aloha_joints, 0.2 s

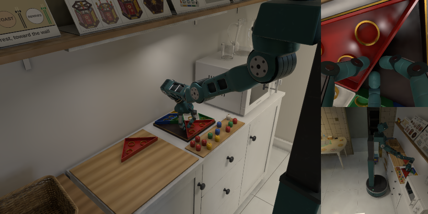R joints 4 50 31 -36 -105 -60, 565 -104 826, -4 -3 -100, 60 80 -5, 18, tips 0 -18 152, 15 9 152, -15 8 153. Torso joints 683. Base. Camera -306 685 1568, 71 -52 -47, -60 -80 -4
[0.075, 0.877, 0.547, -0.631, -1.838, -1.053, 0.12, 0.000, -0.018, 0.152, 0.015, 0.009, 0.152, -0.015, 0.008, 0.153, 0.683, 0.000, 0.000, 0.000]

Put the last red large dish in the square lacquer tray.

[0.075, 0.852, 0.655, -0.646, -1.904, -1.104, 0.13, 0.000, -0.017, 0.152, 0.015, 0.009, 0.152, -0.015, 0.009, 0.153, 0.683, 0.000, 0.000, 0.000]
